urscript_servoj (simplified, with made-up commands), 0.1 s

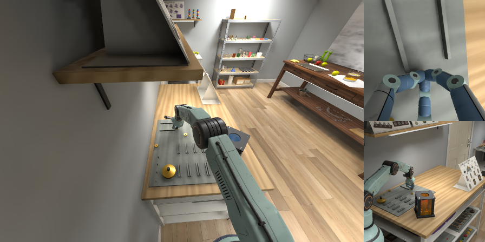R joints -13 65 47 3 38 52, 758 195 37, 39 14 -91, 71 -67 20, 0, tips 0 -6 145, 6 3 146, -5 4 147. Torso joints 312. Base. Head -5 41. Camera 53 203 712, 75 -6 -66, -8 -100 0
servoj([-0.2326, 1.1394, 0.8273, 0.0479, 0.6612, 0.9118])
rq_move(255)
set_thumb([0.000, -0.006, 0.145])
set_index([0.006, 0.003, 0.146])
set_middle([-0.005, 0.004, 0.147])
set_torso([0.312])
set_base([0.000, 0.000, 0.0000])
set_head([-0.0786, 0.7220])

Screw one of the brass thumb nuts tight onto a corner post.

servoj([-0.2268, 1.0875, 0.9414, 0.0514, 0.6033, 0.9001])
rq_move(180)
set_thumb([0.000, 0.022, 0.124])
set_index([-0.029, -0.017, 0.111])
set_middle([0.029, -0.016, 0.110])
